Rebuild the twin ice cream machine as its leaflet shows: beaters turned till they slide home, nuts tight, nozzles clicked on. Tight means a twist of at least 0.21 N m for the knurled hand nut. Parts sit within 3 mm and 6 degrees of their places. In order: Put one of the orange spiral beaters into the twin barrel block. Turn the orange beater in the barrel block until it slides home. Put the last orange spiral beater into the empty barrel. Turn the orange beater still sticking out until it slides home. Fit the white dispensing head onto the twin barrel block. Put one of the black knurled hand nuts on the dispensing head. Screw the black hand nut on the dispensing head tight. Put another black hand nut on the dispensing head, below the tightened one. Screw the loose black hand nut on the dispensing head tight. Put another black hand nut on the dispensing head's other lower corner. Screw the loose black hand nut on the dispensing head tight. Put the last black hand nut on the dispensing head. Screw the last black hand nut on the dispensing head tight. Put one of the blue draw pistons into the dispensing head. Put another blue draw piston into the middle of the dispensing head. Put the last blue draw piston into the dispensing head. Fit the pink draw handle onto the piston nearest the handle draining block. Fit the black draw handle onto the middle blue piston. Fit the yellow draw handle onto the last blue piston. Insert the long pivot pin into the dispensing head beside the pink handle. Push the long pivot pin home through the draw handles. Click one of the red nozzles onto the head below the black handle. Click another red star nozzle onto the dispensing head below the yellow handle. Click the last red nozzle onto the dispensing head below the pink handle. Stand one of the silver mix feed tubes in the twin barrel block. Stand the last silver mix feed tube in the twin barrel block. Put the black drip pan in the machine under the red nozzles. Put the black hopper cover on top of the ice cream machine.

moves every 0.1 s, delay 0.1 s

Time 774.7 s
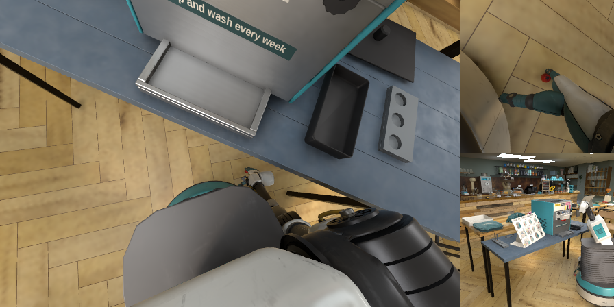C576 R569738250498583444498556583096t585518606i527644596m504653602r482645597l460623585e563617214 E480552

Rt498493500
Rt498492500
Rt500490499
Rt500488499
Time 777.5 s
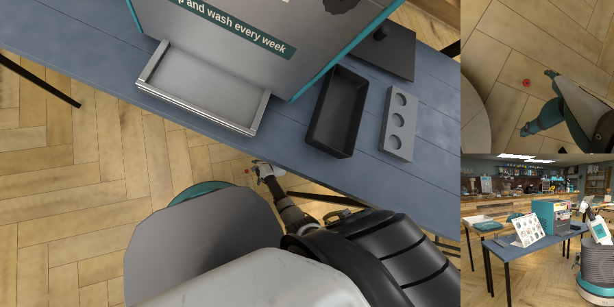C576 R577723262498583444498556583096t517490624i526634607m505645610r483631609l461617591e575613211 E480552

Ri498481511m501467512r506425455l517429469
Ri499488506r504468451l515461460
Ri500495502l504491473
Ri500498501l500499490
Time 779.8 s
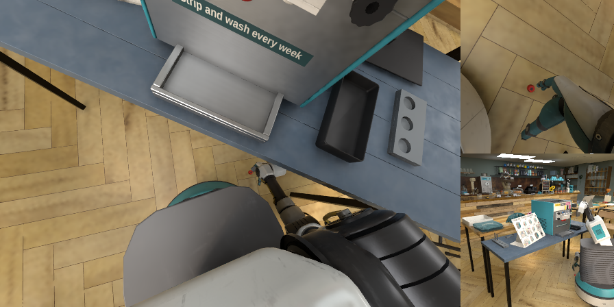C576 R577723262498583444498556583092t515493624i524599626m506601626r490540566l478539559e575613211 E480552

Rt500510500i500489500m500488500
Rt500509500i500488500m500488500
Rt500510500i500488500m500488500
Rt500510500i500495500m500489500
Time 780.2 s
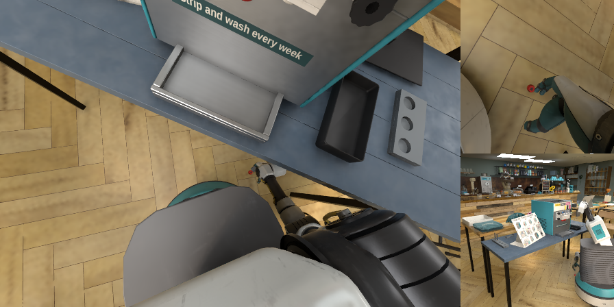C576 R577723262498583444498556583063t515506625i524583626m506586626r490540566l478539559e575613211 E480552

Rt500509500i500495500m500495500
Rt500498500i500499500m500499500
Rt501503499i500494499m500496499r500501499
Rt500499500i500499500m500499500r500501500
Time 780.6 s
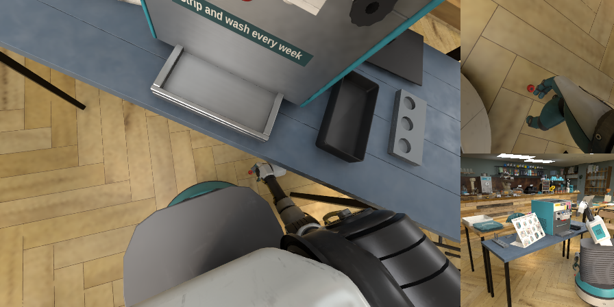C576 R577723262498583444498556583047t515514625i524576625m506577625r490540565l478539559e575613211 E480552

Rt501508499i500497500m500496499r500500499
Rt500502500i500501500m501500500r500500501
Rt500505500i500498500m500497500r500499500
Rt499500500i500501500m500501500r500500501
Rm500501500
Rt500499500
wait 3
R497500503502501501500
R493501507505502503500
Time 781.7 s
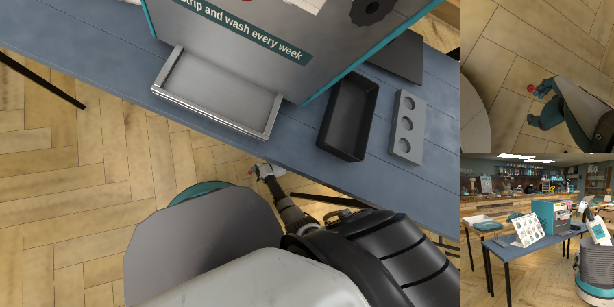C576 R577723262498583444498556583043t515518624i524576625m506576625r490540566l478539559e575613211 E480552

R489503512508503505500
R488503516509504507500
R487503518510505507500
R487502518511505507500
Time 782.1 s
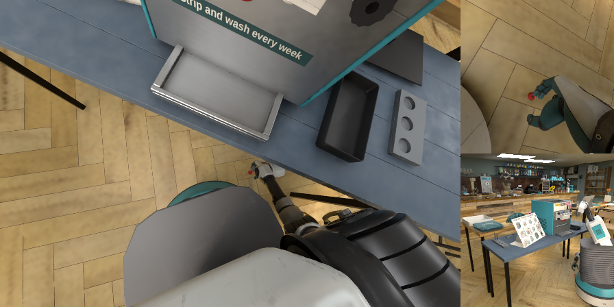C576 R572725267489588453498547588043t515518624i524576625m506576625r490540566l478539559e574614212 E480552

R487501518512506507500
R489500519512506506500
R491500518511507505500
R492499518511507505500
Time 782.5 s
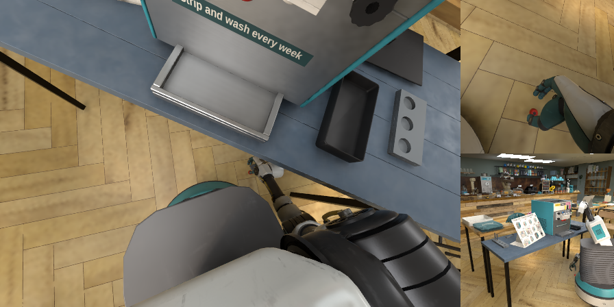C576 R567726275478592469502532595043t515518624i524576625m506576625r490540566l478539559e572615214 E480552

R493498518511507505500
R494497519512507504500
R497495520512506503500
R500493520513505501500
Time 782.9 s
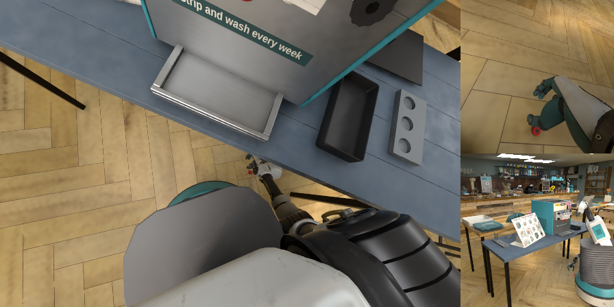C576 R564726284470594486510518598043t515518624i524576625m506576625r490540566l478539559e571615215 E480552

R504491521513505500500
R505489521514505500500
R509485527518507499500
R513481531522510497500
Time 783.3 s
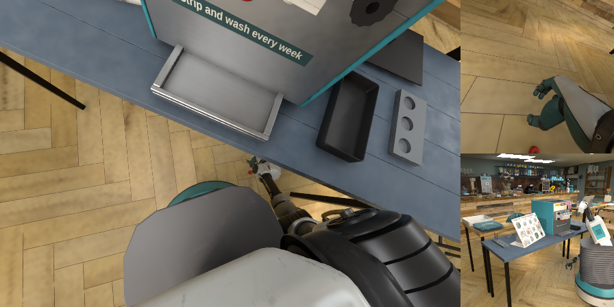C576 R566723293469595506516499599043t515518624i524576625m506576625r490540566l478539559e571615216 E480552

R513481527520510497500
R511484519515508497500
R511488512511507497500
R511492507508507497500
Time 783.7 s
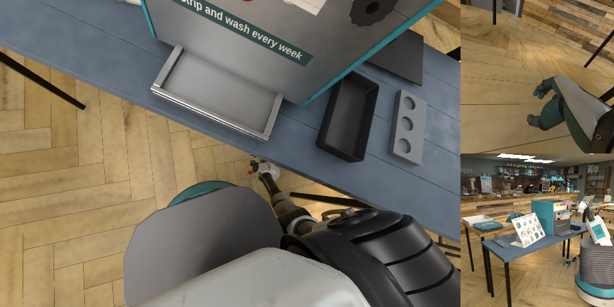C576 R571717304475591532528475593043t515518624i524576625m506576625r490540566l478539559e570616218 E480552

R510498501505507496500
R509502497503506496500
R508505493501507496500
R508505493499507496500
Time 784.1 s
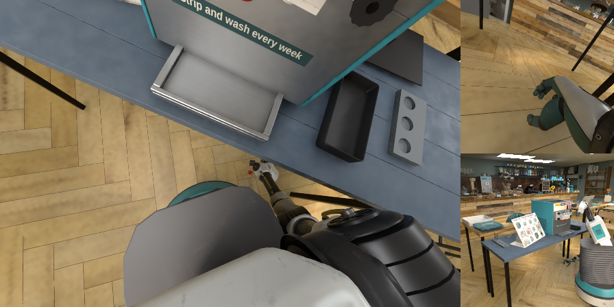C576 R575717304483590540534467588043t515518624i524576625m506576625r490540566l478539559e570616218 E480552

R508506492498508496500
R509508490497508495500
R510514482494510494500
R510519474490511494500
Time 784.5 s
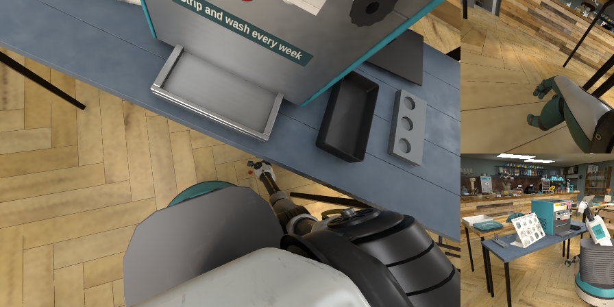C576 R579721301493592539542468585043t515518624i524576625m506576625r490540566l478539559e570616219 E480552

R507526465486511495500
R502529459482509497500
R496529457480507500500
R493525459480505501500
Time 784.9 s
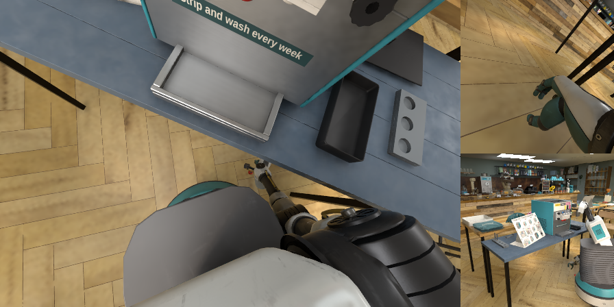C576 R582732286503598520552482583043t515518624i524576625m506576625r490540566l478539559e569617220 E480552

R493517470485503502500
R495509482491502501500
R497503493
hold
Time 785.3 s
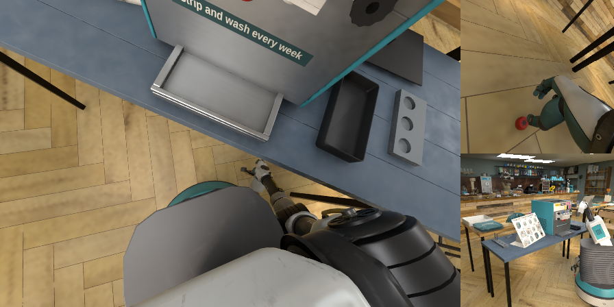C576 R579739275502600502556497583043t515518624i524576625m506576625r490540566l478539559e569617221 E480552

hold
hold
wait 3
R499499498499500501500
R498500496498500502500
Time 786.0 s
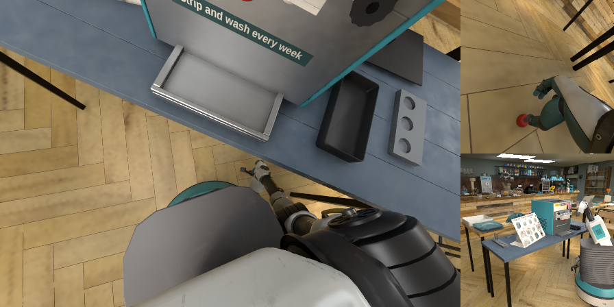C576 R579739274501600501556498583043t515518624i524576625m506576625r490540566l478539559e569617221 E480552

R497501492497500502500
R495501491497500502500
R494502490497500503500
R493502490497500503500
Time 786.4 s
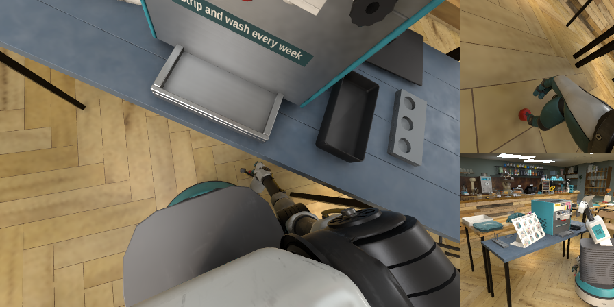C576 R577740271498600497556503582043t515518624i524576625m506576625r490540566l478539559e570616220 E480552

R495501491497500502500
R496500494497500502500
R498500497
hold
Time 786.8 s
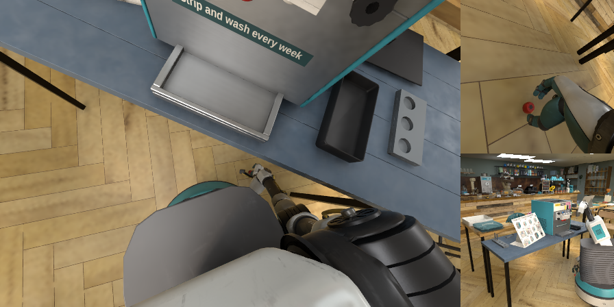C576 R576741268495600493556508582043t515518624i524576625m506576625r490540566l478539559e570616220 E480552

hold
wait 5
R500500499
R500501499
R500503500
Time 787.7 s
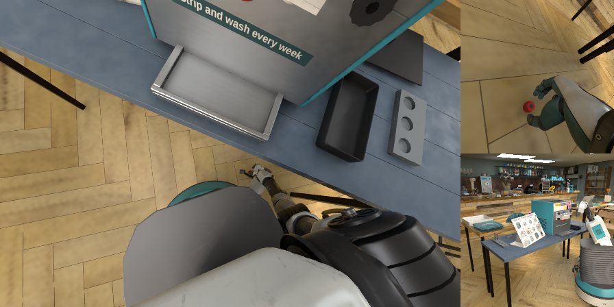C576 R575742268495600493556508582043t515518624i524576625m506576625r490540566l478539559e570616221 E480552

R500503501
R499504500
R500504499
R500504500
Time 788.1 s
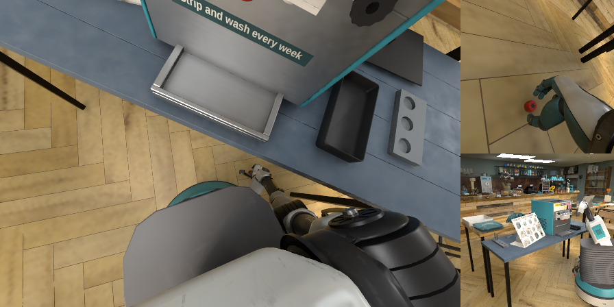C576 R575744268495600493556508582043t515518624i524576625m506576625r490540566l478539559e567617224 E480552

R500504501
R500504500
R500504500
R500503500
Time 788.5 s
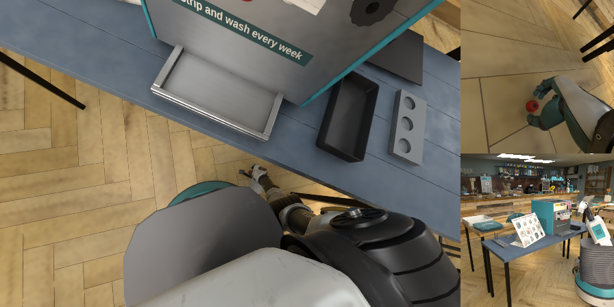C576 R576746268495600493556508582043t515518624i524576625m506576625r490540566l478539559e564618229 E480552

R499501500
R500500500
R500499499
hold
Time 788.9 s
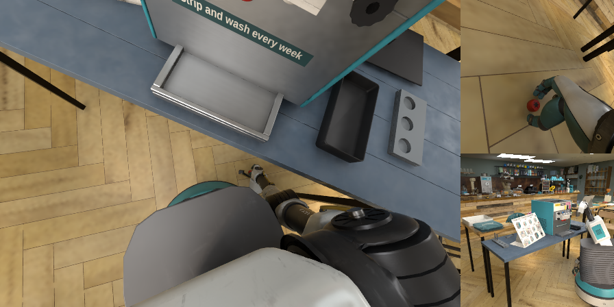C576 R575747268495600494556508582043t515518624i524576625m506576625r490540566l478539559e562619232 E480552

hold
Rt500506500i500494500m500495500
Rt500512500i500488500m500488500
Rt500512500i500488500
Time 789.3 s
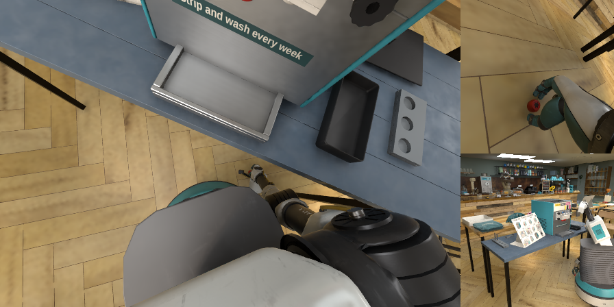C576 R575747268495600493556508582033t515523624i524570625m506571625r490540566l478539559e562619232 E480552

Rt500501500i500499500m500499500
Rt500505498i499498499m500500499r500500498l501500499
Rt501508498i499497499m500498499r500500497l501500497
Rt501509498i500495499m500496499r500500497
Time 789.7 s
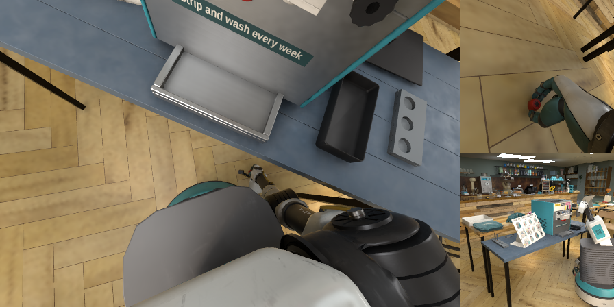C576 R575747268495600493556508582024t515528624i523567625m506567625r490540565l479539558e562619232 E480552

Rt501505499r500500497l501500497
Rr500500497
Rt500506499r500500497l500500498
Ri499496499r500500497l500500498
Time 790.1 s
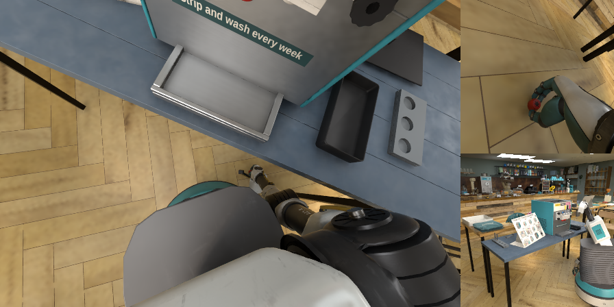C576 R575747268495600493556508582024t515528624i524566625m507567625r490540561l479539555e562619232 E480552

hold
Rt501507498i499495499m500497499r500501498l500501498
Rt501508498r500501498
hold
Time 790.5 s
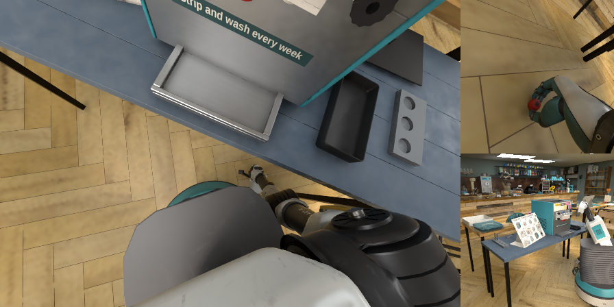C576 R575747268495600493556508582023t515528624i524566625m507567625r491541558l479540553e562619232 E480552

Rr499501498l500501499
hold
hold
Rr500502499l500501499
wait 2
R500497500
R500496500
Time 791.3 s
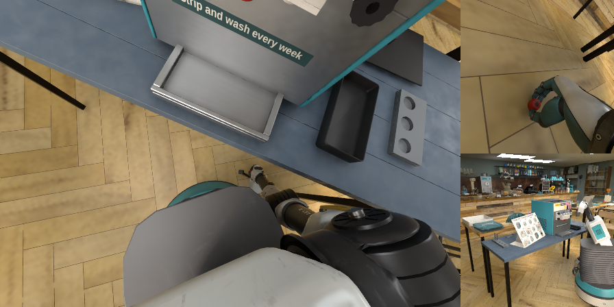C576 R575747268495600493556508582023t515528624i524566625m507567625r490543556l478542551e562619232 E480552

R501494500
R500492500
R500491500
R500490500
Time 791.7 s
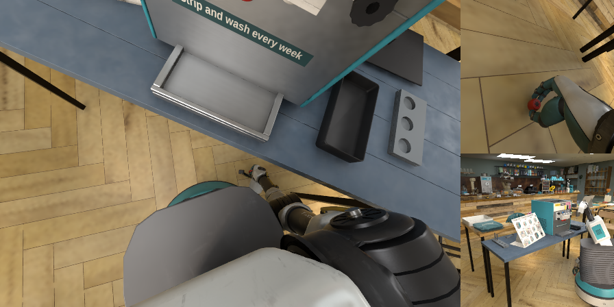C576 R575745268495600493556508582023t515528624i524566625m507567625r490543556l478542551e565618227 E480552

R500488500
R500486499
R500485500
R500485500
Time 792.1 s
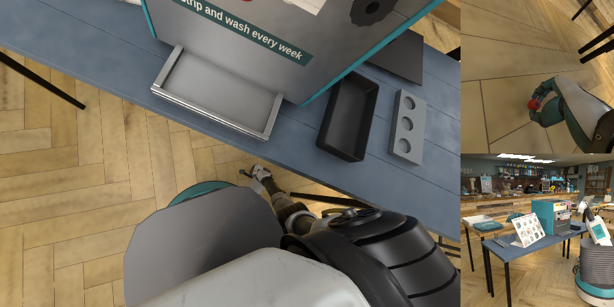C576 R575741268495600493556508582023t515528624i524566625m507567625r490543556l478542551e571616220 E480552

R500486500
R500486500
R500488500
R500490499
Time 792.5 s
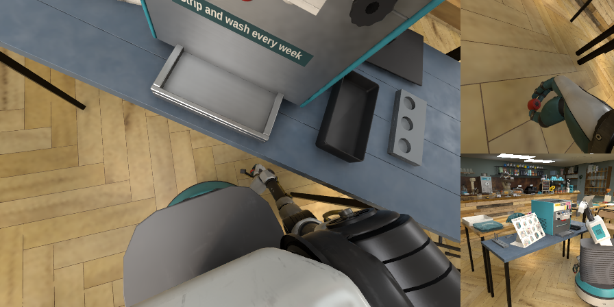C576 R575736268495600493556508582023t515528624i524566625m507567625r490543556l478542551e575614214 E480552

hold
hold
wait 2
Rt502507499m499496499
hold
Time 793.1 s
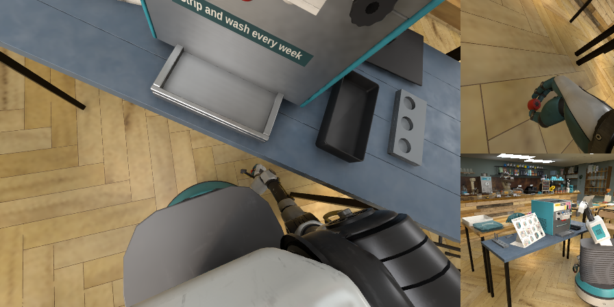C576 R575735268495600493556508582023t515528624i524566625m507566625r490543556l478542551e575613213 E480552

hold
B500502499
B500508495
B499517490
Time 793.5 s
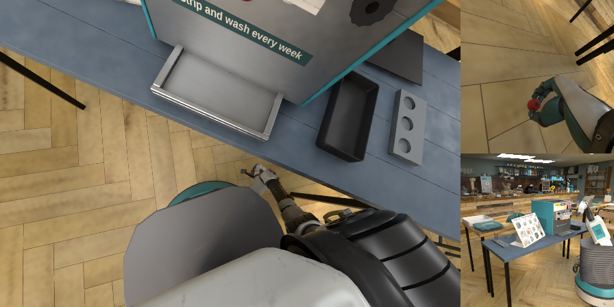C576 R575735268495600493556508582023t516528624i524566625m506566625r490543556l478542551e574613213 E480552

B499527485
B499535480
B499543475
Rt500508498m501498500 B500551470
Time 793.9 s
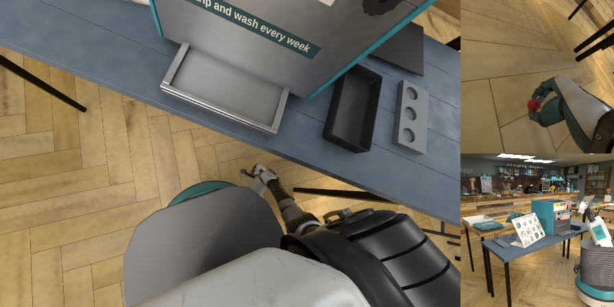C576 R575735268495600493556508582023t516528624i524566625m506565625r490543556l478542551e573613211 E480552

B500557467
B500562464
B499566461
B499567460
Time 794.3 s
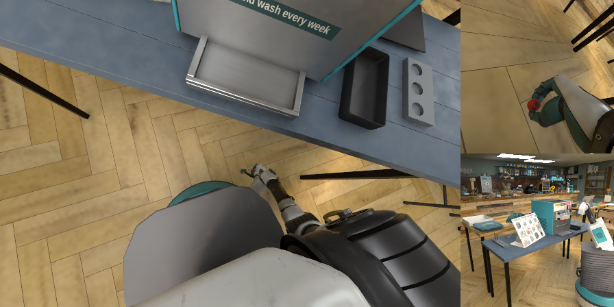C576 R575735268495600493556508582023t515528624i524566625m507566625r490543556l478542551e572613211 E480552

B500570459
B500571459
B500570459
Rm499496498 B500567460
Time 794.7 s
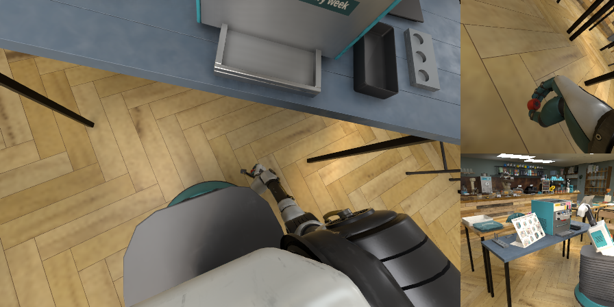C576 R575735268495600493556508582023t515528624i524566625m507566625r490543556l478542551e573614211 E480552

B500564462
B499559466
B499554468
B499548472
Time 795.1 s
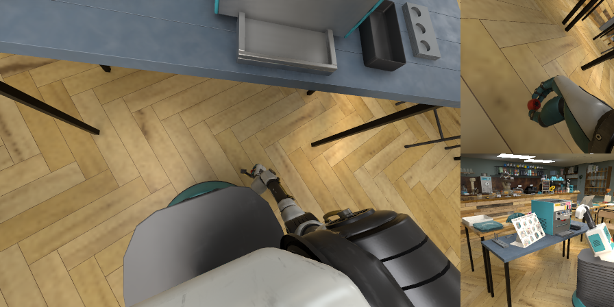C576 R576735268495600493556508582023t515528624i524566625m506566625r490543556l478542551e573614212 E480552

B500540476
B500532481
B499524486
B499515492
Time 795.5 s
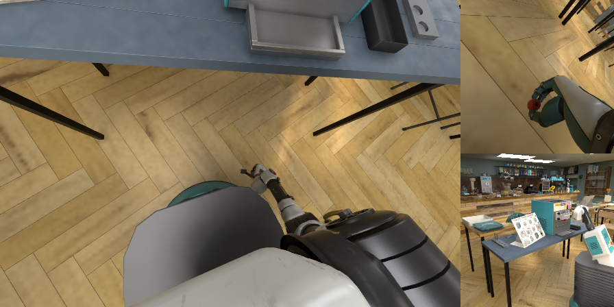C576 R576735268495600493556508582023t515528624i524566625m506566625r490543556l478542551e575614213 E480552

hold
hold
R501498501501499500500 B500500500
R506492509505497499500
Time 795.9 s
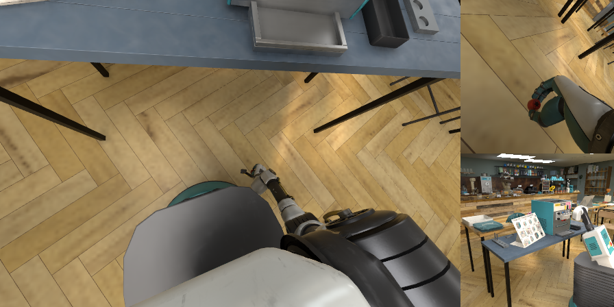C576 R575735268495600493556508582023t515528624i524566625m506566625r490543556l478542551e575613213 E480552

R512484518509493498500
R516474530514487498500
R516467536517482499500
R507464535517479502500
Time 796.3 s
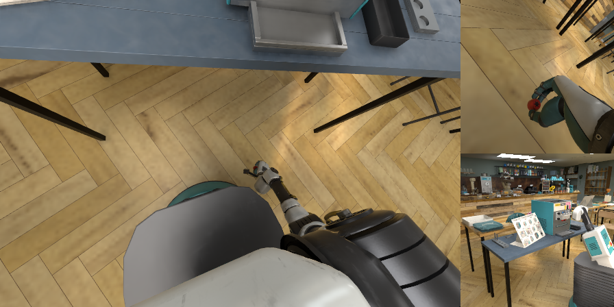C576 R580728277497600507545495589023t515528624i524566625m506566625r490543556l478542551e581611212 E480552

R496466528514478504500
R488469520510479506500
R485472514506481506500t499508498m501498499
R486480506503486505500
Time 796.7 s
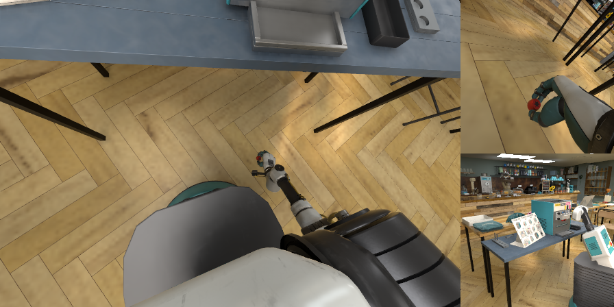C576 R578716288487597522519481596023t515528624i524566625m506566625r490543556l478542551e588606210 E480552

R488487501501490504500
R489492497500493504500
R490492498500493504500
R490493497500493504500t502507499m499496499
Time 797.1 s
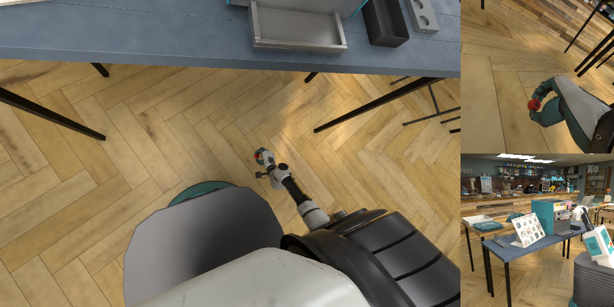C576 R573711288478595520506481598023t514528624i524566625m507567625r490543556l478542551e591604209 E480552

R491494497500493503500e506497504
R490494497500493503500e505497503
R490493498500493504500e499499499
R490492498499492504500e495501495
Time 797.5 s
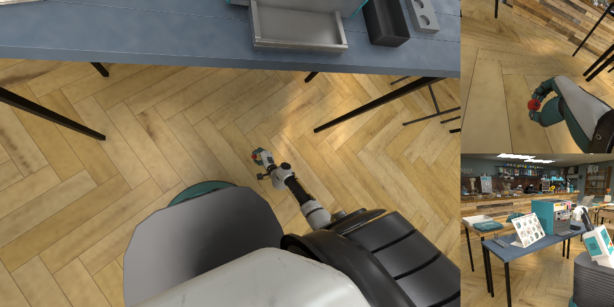C576 R569709287472594517497481598023t515528625i524566625m506566625r490543556l478542551e592603209 E480552

R490492498499493503500e497500497
R491491497499492502500
R495485496499487500500
R499480494497481498500
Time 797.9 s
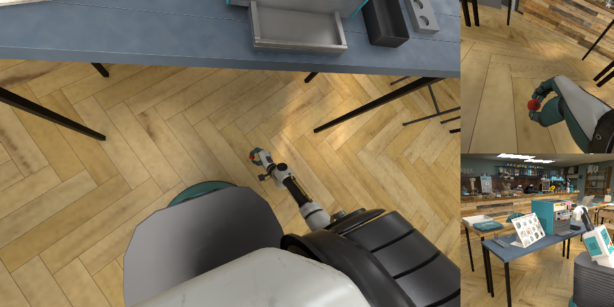C576 R565707286467593512487482598023t515528625i524566625m506566625r490543556l478542551e593603208 E480552

R505475496496479494500
R512473499496480489500
R516471504498483486500
R518470508499485484500
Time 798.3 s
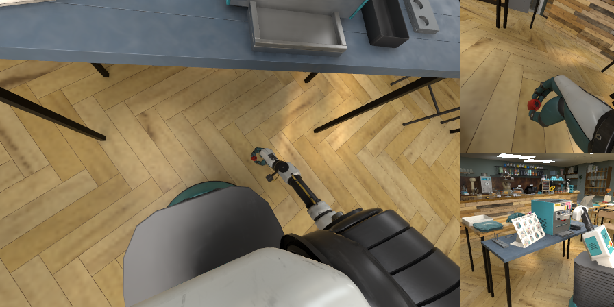C576 R569698284475597499459490591023t515528625i524566625m506566625r490543556l478542551e601596207 E480552

R515470511500488484500
R512471512502491485500
R508476511503494488500
R505481508503496492500
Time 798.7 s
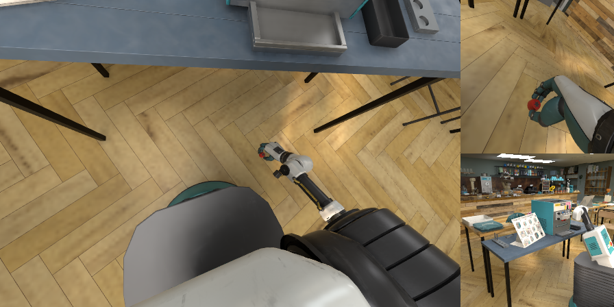C576 R575687289496600498445500583023t515528625i524566625m506566625r490543556l478542551e606590208 E480552

R502488505502498495500
R501494502
R500497500
hold
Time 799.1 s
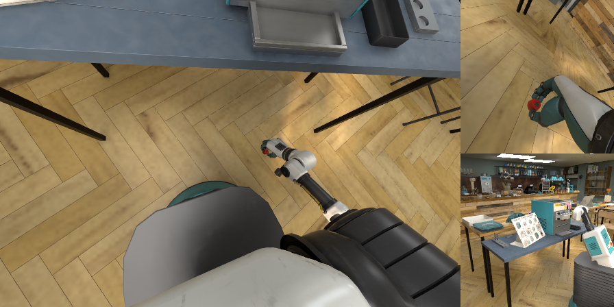C576 R576683291502600500443502582023t515528625i524566625m506566625r490543556l478542551e607589208 E480552

hold
hold
R500495500
R499490501e498495499
R499484502501500500500e496492498
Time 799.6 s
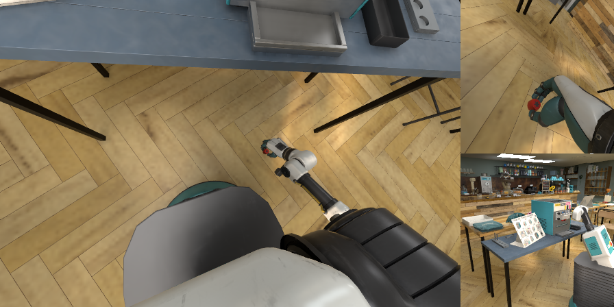C576 R576683291502600500443501582023t515528625i524566625m506566625r490543556l478542551e608589208 E480552

R499479501e494488496
R500478500e494485496
R499473501e495482497
R499469500500500500500e497478496
